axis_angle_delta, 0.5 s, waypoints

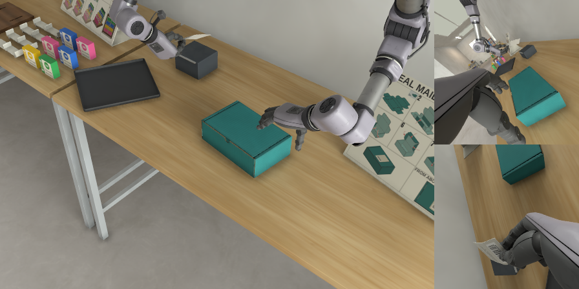R -108 -482 1026, -95 -15 -26, 13 56 -82, 0, tips 15 41 124, 21 52 125, 5 51 125, -12 43 55, -28 40 51. L 96 24 1012, -5 -25 -97, 18 95 -26, 92, tips 15 7 125, 25 -100 126, 5 -100 125, -16 -100 122, -38 -96 106. Base. Camera 1058 471 1915, -61 -42 -67, -57 82 0

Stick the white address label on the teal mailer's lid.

right position: 0.9 5.0 2.6; rotation: 0.95 -0.20 0.25 31.9; thumb: 0.2 1.1 -0.4; index: -0.1 -0.7 -0.3; middle: 0.0 -0.4 -0.2; ring: 0.0 0.0 0.0; little: 0.0 0.1 0.0
left position: 0.0 0.0 0.0; gripper: 9.2; thumb: 0.0 0.0 0.0; index: 0.0 0.0 0.0; middle: 0.0 0.0 0.0; ring: 0.0 0.0 0.0; little: 0.0 -0.1 0.0
base: 0.0 0.0 0.0
